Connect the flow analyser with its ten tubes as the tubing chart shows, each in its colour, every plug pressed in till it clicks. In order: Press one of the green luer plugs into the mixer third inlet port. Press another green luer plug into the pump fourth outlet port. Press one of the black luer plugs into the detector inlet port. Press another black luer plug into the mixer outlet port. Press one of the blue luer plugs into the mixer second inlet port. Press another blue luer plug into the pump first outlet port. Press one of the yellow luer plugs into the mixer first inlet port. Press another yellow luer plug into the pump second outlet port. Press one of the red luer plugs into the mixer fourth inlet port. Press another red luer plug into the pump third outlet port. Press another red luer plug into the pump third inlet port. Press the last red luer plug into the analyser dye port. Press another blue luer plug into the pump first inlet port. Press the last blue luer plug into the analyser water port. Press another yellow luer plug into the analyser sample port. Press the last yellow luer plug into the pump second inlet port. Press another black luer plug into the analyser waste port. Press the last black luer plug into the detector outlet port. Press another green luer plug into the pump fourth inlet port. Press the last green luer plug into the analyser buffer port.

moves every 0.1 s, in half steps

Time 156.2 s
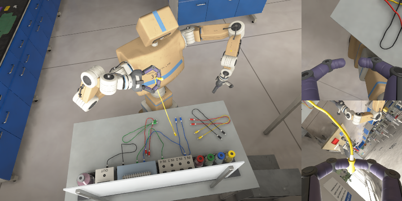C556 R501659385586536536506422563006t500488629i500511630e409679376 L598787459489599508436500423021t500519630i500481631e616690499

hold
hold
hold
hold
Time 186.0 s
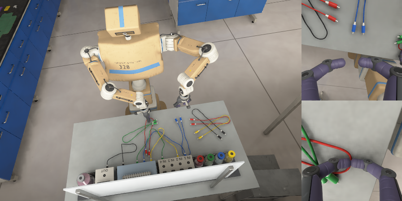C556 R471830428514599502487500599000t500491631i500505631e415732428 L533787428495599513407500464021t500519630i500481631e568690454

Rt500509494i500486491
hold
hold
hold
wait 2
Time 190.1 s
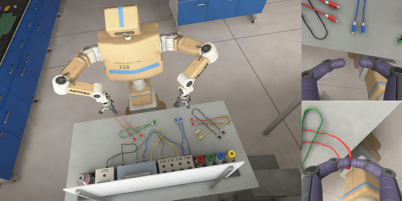C556 R408794425508599509425500566000t500491631i500505631e355699420 L533787428495599513407500464021t500519630i500481631e568690455

R485412478502472501500t500509494i500486491e488434518
R486410476502472501500
R489408476502474501500
R493406474500474500500
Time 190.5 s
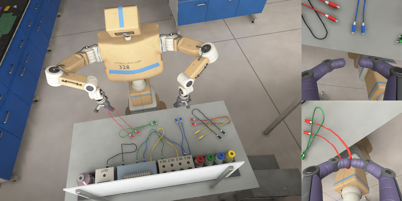C556 R405775419506599511413500549000t500491631i500505631e352685425 L533787428495599513407500464021t500519630i500481631e568690455

R496406473503474500500e513436523
R494406475503476500500e520430526
R496402473502478501500e525430530
R497406475502480501500e533434532
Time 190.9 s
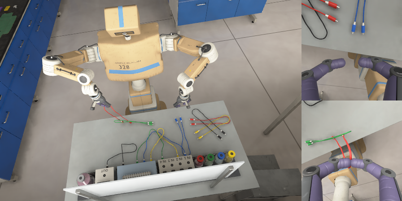C556 R404754413504599512405500532000t500491631i500505631e354671432 L533787428495599513407500464021t500519630i500481631e568690455

R497406475501482498500e539436534
R497418478500488500500e541444532
R497432482500490500500t500508495i500488492e541454525
R499462492t500508494i500487491
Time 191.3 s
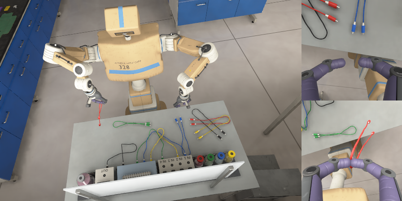C556 R403737408504599513402501522000t500491631i500505631e361658439 L533787428495599513407500464021t500519630i500481631e568690455

Rt500506496i500490494
Rt500505497i500493496
hold
hold
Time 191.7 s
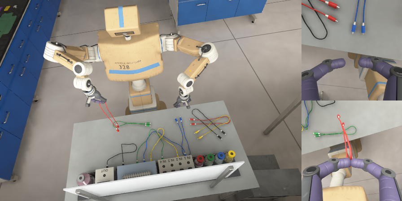C556 R404735407504599514402501521000t500491631i500505632e362657440 L533787428495599513407500464021t500519630i500481631e568690455

hold
hold
R499500504
hold
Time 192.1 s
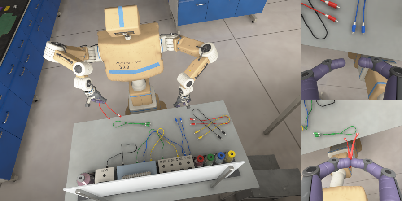C556 R404735408503599513402500522000t500491631i500505632e362657439 L533787428495599513407500464021t500519630i500481631e568690455

R498498503
hold
hold
hold
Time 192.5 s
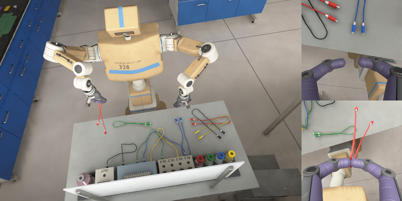C556 R403735408503599513402500522000t500491631i500505632e362657440 L533787428495599513407500464021t500519630i500481631e568690455

hold
hold
hold
hold
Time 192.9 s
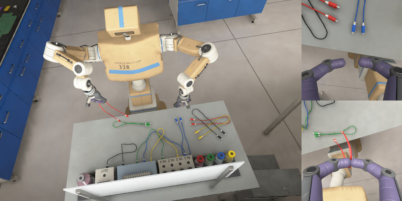C556 R403735408503599513402501522000t500491631i500505632e362657440 L533787428495599513407500464021t500519630i500481631e568690455

hold
hold
hold
hold
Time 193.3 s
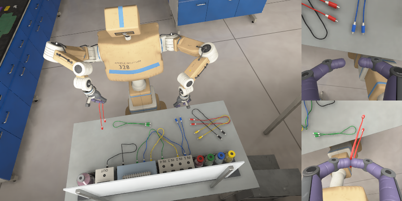C556 R403735408503599513402500522000t500491631i500505632e362657440 L533787428495599513407500464021t500519630i500481631e568690455

hold
hold
hold
hold
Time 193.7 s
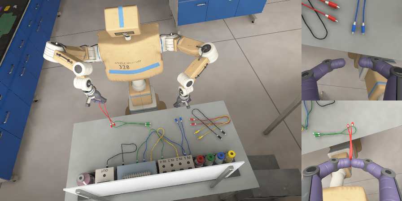C556 R403735408503599513402500522000t500491631i500505632e362657440 L533787428495599513407500464021t500519630i500481631e568690455

hold
hold
hold
hold
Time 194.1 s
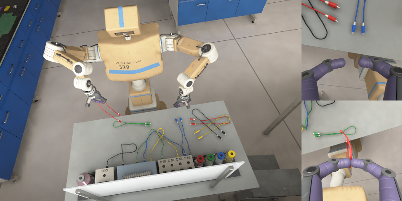C556 R403735408503599513402500522000t500491631i500505632e362657440 L533787428495599513407500464021t500519630i500481631e568690455

hold
hold
hold
hold
